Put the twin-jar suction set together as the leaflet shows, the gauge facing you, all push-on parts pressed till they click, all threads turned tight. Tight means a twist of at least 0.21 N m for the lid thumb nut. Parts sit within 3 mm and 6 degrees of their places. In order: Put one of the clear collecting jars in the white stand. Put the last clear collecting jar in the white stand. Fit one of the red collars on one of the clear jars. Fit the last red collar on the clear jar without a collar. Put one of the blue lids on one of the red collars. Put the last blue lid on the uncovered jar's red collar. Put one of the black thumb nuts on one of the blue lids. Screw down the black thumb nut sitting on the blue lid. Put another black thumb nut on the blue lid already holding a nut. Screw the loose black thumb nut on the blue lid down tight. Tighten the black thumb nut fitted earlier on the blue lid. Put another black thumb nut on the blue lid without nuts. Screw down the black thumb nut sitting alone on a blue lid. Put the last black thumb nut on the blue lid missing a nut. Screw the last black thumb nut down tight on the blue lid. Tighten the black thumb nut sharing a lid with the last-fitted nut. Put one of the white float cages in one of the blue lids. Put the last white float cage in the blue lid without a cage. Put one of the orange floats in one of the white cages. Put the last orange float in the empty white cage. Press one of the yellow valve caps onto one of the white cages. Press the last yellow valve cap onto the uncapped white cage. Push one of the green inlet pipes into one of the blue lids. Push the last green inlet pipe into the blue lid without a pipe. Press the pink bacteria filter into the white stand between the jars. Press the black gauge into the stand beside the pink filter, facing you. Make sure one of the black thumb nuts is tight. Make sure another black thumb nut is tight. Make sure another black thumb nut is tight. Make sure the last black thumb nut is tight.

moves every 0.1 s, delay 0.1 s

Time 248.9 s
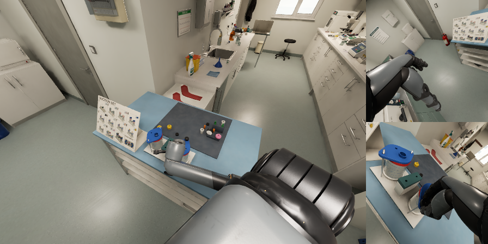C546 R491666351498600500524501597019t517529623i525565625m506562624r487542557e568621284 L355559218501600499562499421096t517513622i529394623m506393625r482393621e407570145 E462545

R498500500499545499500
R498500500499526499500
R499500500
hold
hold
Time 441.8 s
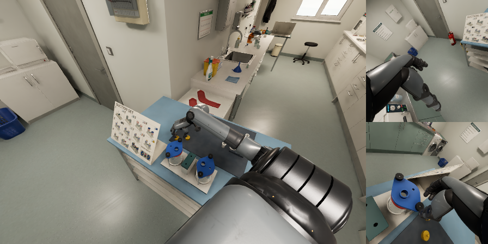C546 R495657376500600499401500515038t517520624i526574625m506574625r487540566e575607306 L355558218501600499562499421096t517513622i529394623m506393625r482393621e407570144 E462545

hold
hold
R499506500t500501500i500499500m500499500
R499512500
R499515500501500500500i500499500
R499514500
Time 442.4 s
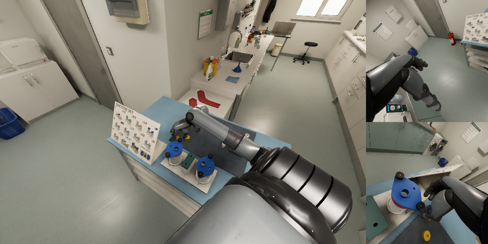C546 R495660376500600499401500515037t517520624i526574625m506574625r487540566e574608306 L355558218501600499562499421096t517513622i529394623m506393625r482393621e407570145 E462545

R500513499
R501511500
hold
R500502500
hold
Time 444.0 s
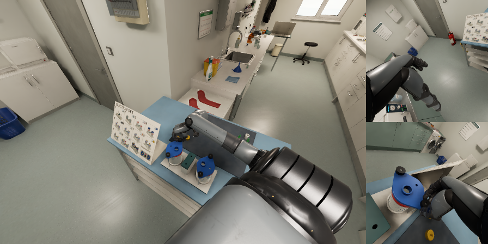C546 R495666376500600500402500521022t517525623i525565625m506562625r487540566e573609304 L355558218501600499562499421096t517513622i529394623m506393625r482393621e407570144 E462545

R500500499500530500500t502524493i499486496m500491495r500500497
R500499499500531500500t505534487i499482494m500486493e489519472
R500499499500532500500t506532488m500485493r500500497
R499499500500532500500t508531488r500500497
R499499500501531500500
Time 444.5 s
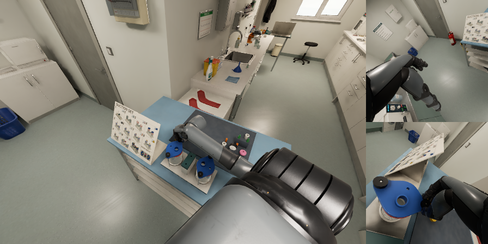C546 R495666376500600499429500570018t513528623i525562625m506563624r487540563e569618291 L355558218501600499562499421096t517513622i529394623m506393625r482393621e407570144 E462545

R500499500501531500500r500500497
R500499500500531499500
R499499500500529499500t509531488r500501497
R499499500501519499500
hold
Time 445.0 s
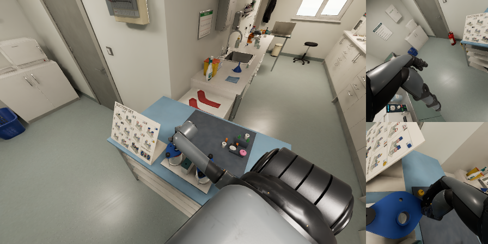C546 R495666376500600500476500597018t514528623i525561625m506563624r487541559e555625281 L355558218501600499562499421096t517513622i529394623m506393625r482393621e407570144 E462545

R500499500500501500500t509531488r500501498
hold
hold
hold
hold
hold
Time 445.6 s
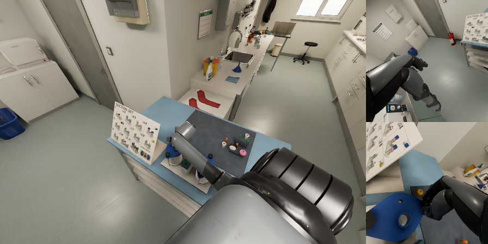C546 R495666376500600500478500598018t515528623i525561625m506563624r487542556e553626280 L355558218501600499562499421096t517513622i529394623m506393625r482393621e407570144 E462545

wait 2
R500498499500507500500
R500498499500514500500e493501501
R499499499500519500500e493500504
R499498499500523500500e492500507
R500498499500524500500t509531488r500501500e490500509 L500500499
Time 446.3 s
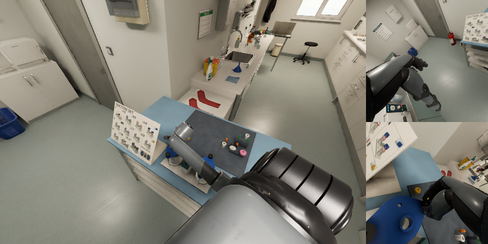C546 R495666376500600500495500600018t516528623i525561625m506563624r487542556e550626280 L355558218501600499562499421096t517513622i529394623m506393625r482393621e407570144 E462545

R500498499500525499500e490499511
R499498499500525500500e488498512
R499499499500525500500e488498514
R499498499500525500500e486497515
R499498500500524500500
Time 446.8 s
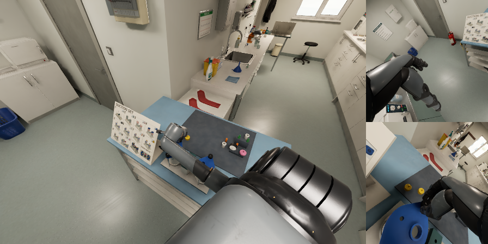C546 R495666376499600500540500592017t517528623i525561625m506563624r486543556e545625286 L355558218501600499562499421096t517513622i529394623m506393625r482393621e407570144 E462545

R499498500500524500500e482496514
R499498499500523499500
R499498499500515499500e489497509
hold
Rm500483492
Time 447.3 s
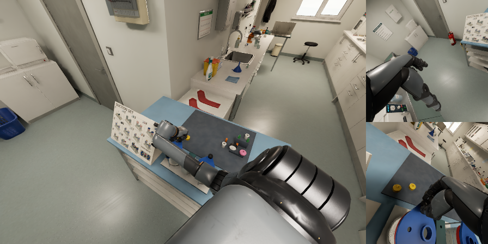C546 R495666376500600500572500570017t517529623i525561625m506563625r486543556e537624292 L355558218501600499562499421096t517513622i529394623m506393625r482393621e407570144 E462545

hold
Rt505523492i499488496m500487494
Rt502508498i500496499m500496498
R500498499499499500500t500499500i500501500m500501500
R500498499500497500500t500499500i500501500m500501500
R500499499500494500500t500498500i500501500m500501500
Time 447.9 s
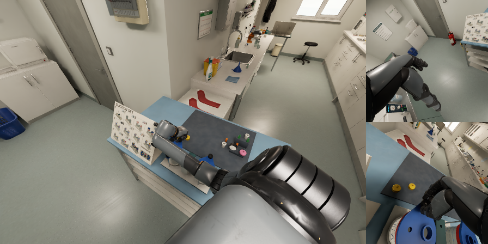C546 R495666376500600500572500570020t517528623i525563625m506565625r486543556e538624292 L355558218501600499562499421096t517513622i529394623m506393625r482393621e407570144 E462545

R500499499500478500500t500498500i500502500m500501500
R500500500500461500500t500495500i501507500m500505500r500499502
R501500499500453500500t500495500i501508499m500507499r500499505
R501500499499451501500m500505499r500499505e553490500
R502500499499450501500r500499505
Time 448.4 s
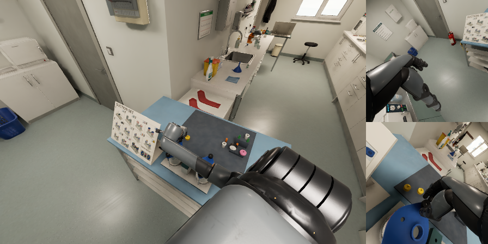C546 R495665376501600500529500596030t517523623i526569625m506570625r487542558e552623290 L355558218501600499562499421096t517513622i529394623m506393625r482393621e407570145 E462545

R501501500500450501500r500499505
R500500500500451501500r500499504e545470520
R501500500500451501500r500499503
R502499500500452501500
R502499501500455501500i500499500
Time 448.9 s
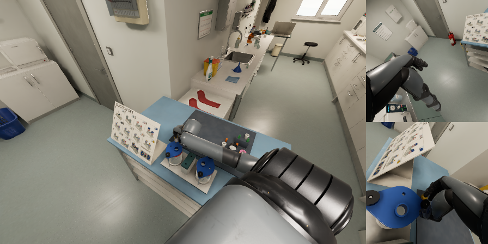C546 R494666376501600500440500580035t517521623i526572624m506572624r487541566e577610299 L355558218501600499562499421096t517513622i529394623m506393625r482393621e407570145 E462545

R502498501499471501500
hold
R500500500
R500500500500500500500
Rt500502500i500499500m500499500
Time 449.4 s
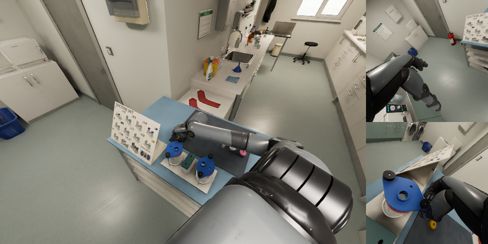C546 R495666375500600500412500548034t517521623i526572624m506572624r487540566e583597309 L355558218501600499562499421096t517513622i529394623m506393625r482393621e407570144 E462545

Rt500504500i500496500m500496500
R501501499
R501501499500501500500t500504500i500496500m500496500
Rt500503500i500496500m500496500
Rt500503500i500496500m500496500
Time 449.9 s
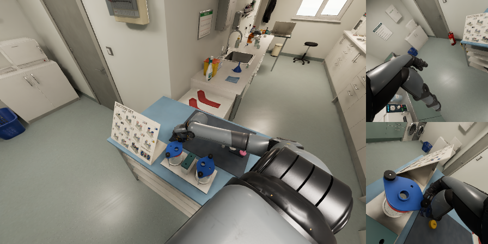C546 R495666375500600500412500548027t517525623i525568624m506568624r487540566e583597309 L355558218501600499562499421096t517513622i529394623m506393625r482393621e407570144 E462545

R500499500500501500500t500503500i500496500m500496500
R500500500500502500500t500499500i500501500m500496500
R500500500500504500500t501509498i500496499m500496499
R500500500500512500500t502521493i499490497m500492496r500500497
R500500499500523500500t502525491i499488496m500490495
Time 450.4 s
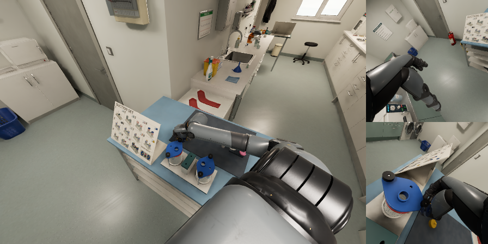C546 R495666375500600500414500551022t517526623i525565624m506564625r487540566e583598308 L355558218501600499562499421096t517513622i529394623m506393625r482393621e407570144 E462545

R500500500501528500500t502522493i499490497r500500497
R499500500501529500500t504522493i499490497m500489495r500500497
R500500501500530499500t507525491i499489496m500486494r500500497
R500500501500530500500t508528489i499488496m500485493r500500497
R500500501500530500500r500500497
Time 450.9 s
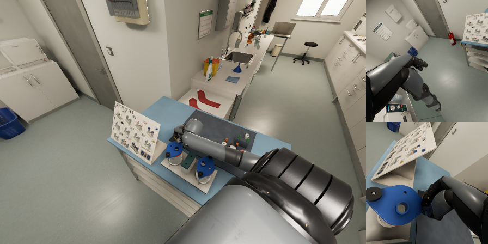C546 R495666375500600500448500586018t513529622i525562624m506566624r487540561e576612297 L355558218501600499562499421096t517513622i529394623m506393625r482393621e407570145 E462545

R501499500500529500500t509528489
R501499500501519499500r500501498
hold
hold
Rr500501499
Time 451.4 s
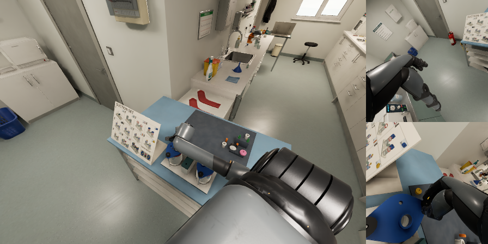C546 R495666375500600500485500599018t514530622i525563624m506565624r487541558e567619291 L355559218501600499562499421096t517513622i529394623m506393625r482393621e407570144 E462545

R501500500500501500500
R501500500500506500500
R502500501500513500500
R502500501500518500500
R502500501500521500500t509528489r500501499
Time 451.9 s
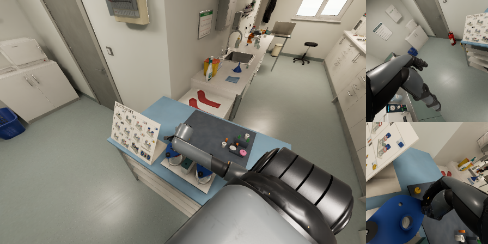C546 R495666376500600501494499600018t515530622i525563624m506565624r487542557e564620290 L355558218501600499562499421096t517513622i529394623m506393625r482393621e407570145 E462545

R502500500500522500500
R502500500500523500500
R501500500499523500500
R501500500500522500500e478502504
R502500500500514499500
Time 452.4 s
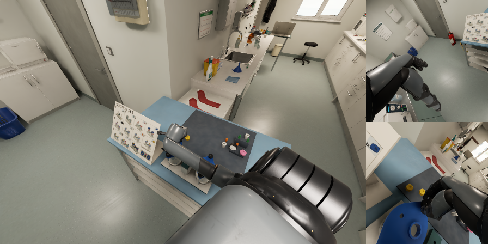C546 R495666376500600500534500594018t516530623i525563624m506565624r486543556e551624289 L355558218501600499562499421096t517513622i529394623m506393625r482393621e407570144 E462545

hold
hold
R502500499500507500500
R502500499500514500500
R502500500500518500500
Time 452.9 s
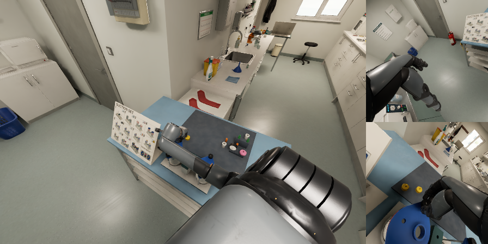C546 R495666376500600500548500588018t516530623i525563624m506565624r486543556e547624290 L355559218501600499562499421096t517513622i529394623m506393625r482393621e407570144 E462545

R502500500500520500500
R502500499500522500500e480498508
R502500499500521500500e487496513
R502500499499513500500
hold
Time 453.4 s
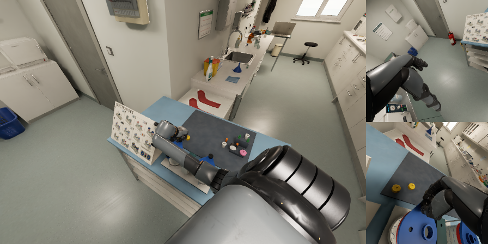C546 R495666376500600501576500565018t516530623i525563624m506565624r486543556e538623293 L355559218501600499562499421096t517513622i529394623m506393625r482393621e407570144 E462545

hold
R501499499500500500500
hold
Rt509528489
hold
Rt508524492i499490497m500487495
R501500499500500500500t503510497i500496499m500494498
R502500499500499500500t499500500i500501500m500501500
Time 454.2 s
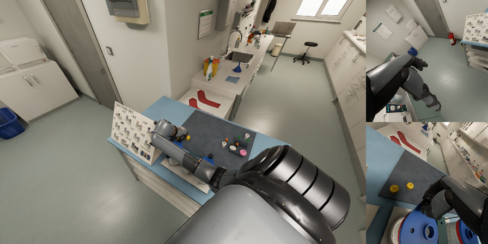C546 R495666376500600500578500563018t517530623i525562624m506565624r486543556e537623294 L355558218501600499562499421096t517513622i529394623m506393625r482393621e407570144 E462545

Rt499499500
R502500499499499500500t500499500i500502500m500502500
R501500499t500499500i500502500m500502500
R501500499500499500500t500496500i500504500m500505500r500500501
Rt500494500i501507500m500505500r500499505
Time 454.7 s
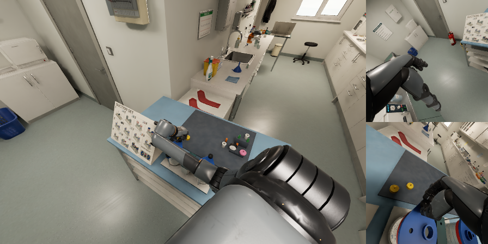C546 R495666376500600500577500564023t517526623i525565624m506567624r486543556e537623294 L355558218501600499562499421096t517513622i529394623m506393625r482393621e407570144 E462545

R500500500t500494500i501508500
Rt500497500i500504500r500499505
Rr500499505
R499500500r500499505
R499500501r500499504
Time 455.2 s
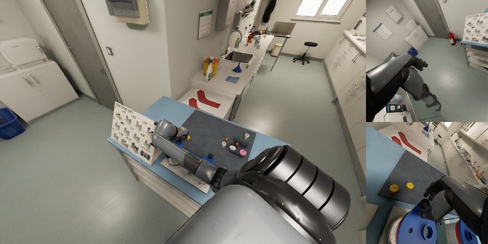C546 R495666376500600500577500564035t516521623i526573624m506572624r487541563e537623294 L355558218501600499562499421096t517513622i529394623m506393625r482393621e407570145 E462545

hold
R500500500
hold
hold
Rt500496500i500505500m500505500
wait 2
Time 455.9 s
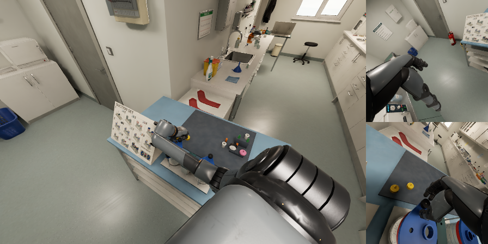C546 R495666376500600500577500564039t516519623i526575624m506575624r487540566e537623294 L355558218501600499562499421096t517513622i529394623m506393625r482393621e407570145 E462545

hold
R501495500
R503483500500499500500
R512475502500497500500
R530480505500495500500
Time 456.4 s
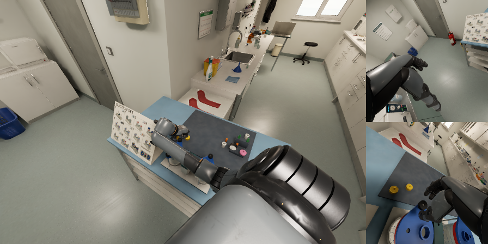C546 R496661376500600500576500565044t516517623i526577624m506577624r487540566e538623294 L355558218501600499562499421096t517513622i529394623m506393625r482393621e407570144 E462545

R546490507500494500500
R553499508500493500500
R553506508500493500500e541497489
R552509508500494500500e539495489
R551511508500494500500e535493487
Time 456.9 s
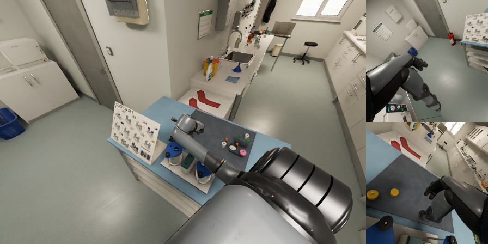C546 R521659380500600500567500574044t516517623i526577624m506577624r487540566e555623290 L355558218501600499562499421096t517513622i529394623m506393625r482393621e407570145 E462545

R550513508500493500500e533492486
R550514507500493500500e531491487
R550516507500493500500e529491488
R550518507500493500500e526490489
R549519507500494500500e523489491
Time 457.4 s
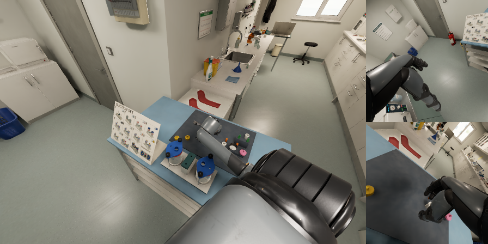C546 R549667384500600500557500582044t516517623i526577624m506577624r487540566e573618283 L355558218501600499562499421096t517513622i529394623m506393625r482393621e407570145 E462545

R547520507501494500500
R544522507501493500500
R538523505500494500500
R526522503500496500500
R514518502
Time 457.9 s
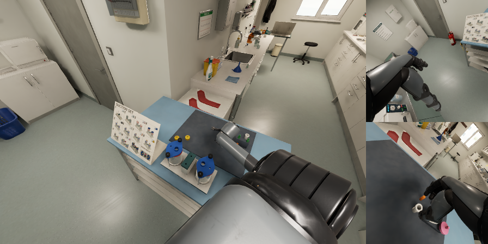C546 R572678388500600499547501588044t516517623i526577624m506577624r487540566e583613280 L355558218501600499562499421096t517513622i529394623m506393625r482393621e407570145 E462545

R505509501501499500500
hold
hold
hold
hold
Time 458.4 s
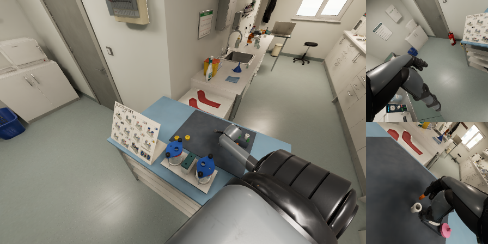C546 R574682388500600500545500589044t516517623i526577624m506577624r487540566e583613280 L355558218501600499562499421096t517513622i529394623m506393625r482393621e407570145 E462545

hold
R500501500
hold
R500500500
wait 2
R500510501
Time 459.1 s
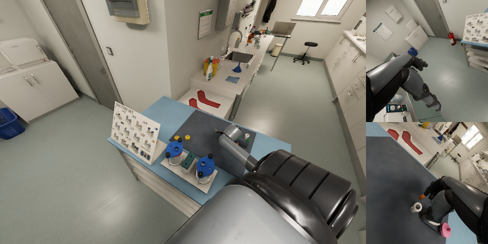C546 R574682388500600500546500589044t516517623i526577624m506577624r487540566e583613280 L355558218501600499562499421096t517513622i529394623m506393625r482393621e407570145 E462545

R499520501
R498522501
R499519501
R500516500
R500512499500500500500
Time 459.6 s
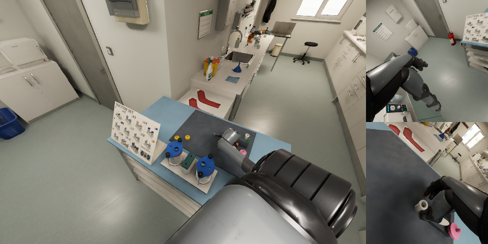C546 R574692388500600500546500589044t516517623i526577624m506577624r487540566e579615282 L355558218501600499562499421096t517513622i529394623m506393625r482393621e407570144 E462545

R500506499
R500502500
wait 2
Rt501503500i500498500m500498500
Rt501505500i500496500m500496500
hold
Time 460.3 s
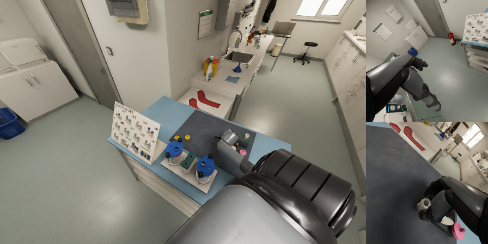C546 R574694388500600500546500589042t517518623i526577624m506576624r487540566e578616283 L355558218501600499562499421096t517513622i529394623m506393625r482393621e407570144 E462545

Rt500504500i500496500m500496500
Rt500503500i500496500m500496500
Rm500496500
Rt500503500i500496500m500496500
Ri500496500m500496500
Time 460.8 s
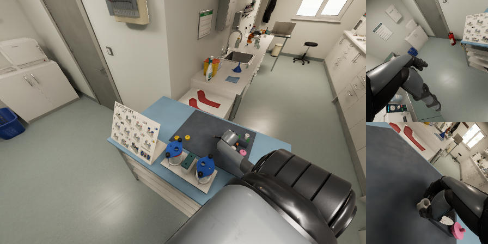C546 R574694388500600500546500589031t517523623i526571624m506570624r487540566e578616283 L355558218501600499562499421096t517513622i529394623m506393625r482393621e407570144 E462545

Rt500503500m500496500
Rt500503500i500496500m500496500
Rt500503500i500497500m500496500
Rt500499500i500496500m500501500
Rt499500500i500501500m500501500
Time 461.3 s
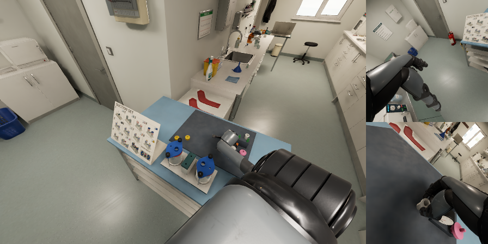C546 R574694388500600500546500589023t517526623i525566624m506565624r487540566e578616283 L355558218501600499562499421096t517513622i529394623m506393625r482393621e407570145 E462545

Rt500505499i500499500m500498499r500500499
Rt501510498i500498499m500495499r500500497
Rt501506499i500498499m500497499
Ri500497499m500497499r500500497
Rt500506499m500496499r500500497
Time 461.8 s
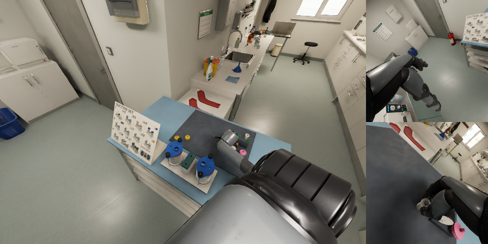C546 R574694388500600500546500589022t517527623i525566624m506565624r487540564e578616283 L355558218501600499562499421096t517513622i529394623m506393625r482393621e407570144 E462545

R500497500t500507499
R497486499t500508499i500496500m500495499r500500497e508496497
R492475497t500508498r500500497e512494494
R479470493500498500500i500495499
R466469489t501509498m500494498r500501498
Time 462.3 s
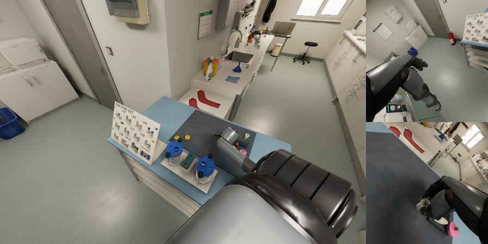C546 R571687387500600500545500589021t517527623i525565625m506565625r487541559e580614281 L355558218501600499562499421096t517513622i529394623m506393625r482393621e407570144 E462545

R458471486499497500500t501511498r500501498
R456474485499497500500t501512497i500495498m500493497
R456476486500497500500t501513497r500501499
R455476486500497500500
R454477485r500501499e491505502
